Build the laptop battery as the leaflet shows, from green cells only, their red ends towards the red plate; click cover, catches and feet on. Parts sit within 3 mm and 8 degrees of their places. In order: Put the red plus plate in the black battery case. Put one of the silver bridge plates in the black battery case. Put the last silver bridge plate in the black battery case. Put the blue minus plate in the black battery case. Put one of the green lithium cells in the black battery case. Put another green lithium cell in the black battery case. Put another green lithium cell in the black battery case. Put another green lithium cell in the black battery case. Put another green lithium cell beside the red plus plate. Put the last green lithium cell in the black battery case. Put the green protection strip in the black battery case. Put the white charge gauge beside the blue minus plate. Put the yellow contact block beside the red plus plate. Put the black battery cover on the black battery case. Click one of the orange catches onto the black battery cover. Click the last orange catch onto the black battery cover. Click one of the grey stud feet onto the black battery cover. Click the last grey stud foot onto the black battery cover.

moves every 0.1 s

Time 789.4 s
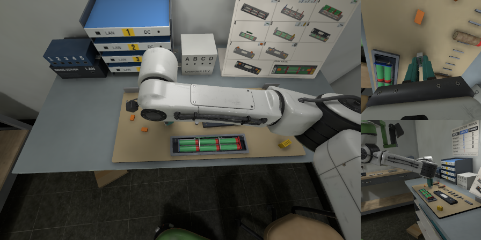C565 R489612302500600500454500589015e570558275 E518565

hold
R500496499500498500500
R500488498500493500500
R502481495500486500500
R504478489500478500500e508482503
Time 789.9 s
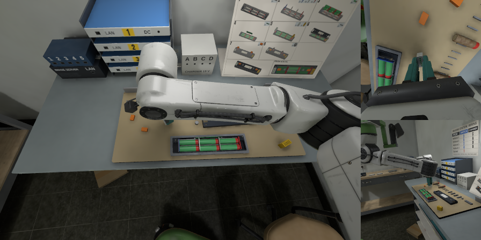C565 R489608301500600500445500583015e571556275 E518565

R505481483499473500500e510482502
R506487479499471500500
R506493477500471500500
R507497476500472500500
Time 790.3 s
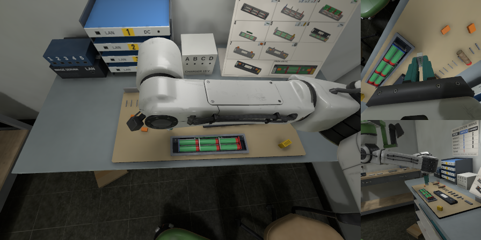C565 R492602293500600500416500554015e576550275 E518565

R507499476500472500500
R507500475499471500500e510493497
R507504475499472500500
R507509477500474500500
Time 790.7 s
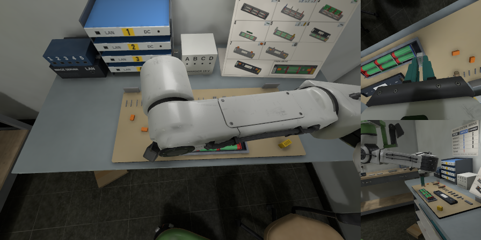C565 R495602282500600500401500515015e580548273 E518565

R505513483500480500500
R502515491
R500513497
R500506500500500500500
